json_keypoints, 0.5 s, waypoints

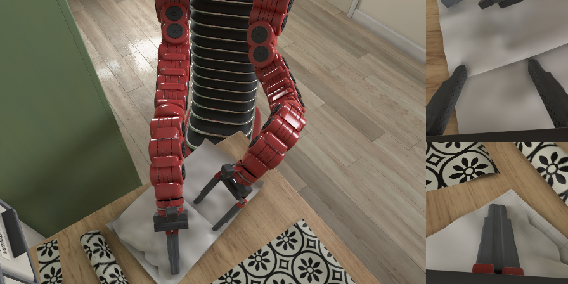R 892 29 815, 79 23 -57, 30 -95 3, 0. L 739 78 816, 54 -54 -65, -70 -71 0, 80. Camera 1039 149 1595, -56 -11 -82, -19 98 0
{"right": {"points": [797.5, 1.5, 883.0, 889.3, 38.8, 814.6, 895.3, 19.8, 815.2]}, "left": {"points": [674.0, 142.6, 893.2, 704.1, 42.8, 815.6, 774.4, 113.9, 815.8]}}

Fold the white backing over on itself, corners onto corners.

{"right": {"points": [798.5, 1.3, 880.6, 889.7, 38.6, 811.3, 895.8, 19.5, 811.9]}, "left": {"points": [651.5, 116.4, 889.5, 679.7, 16.4, 811.3, 750.9, 86.6, 811.2]}}
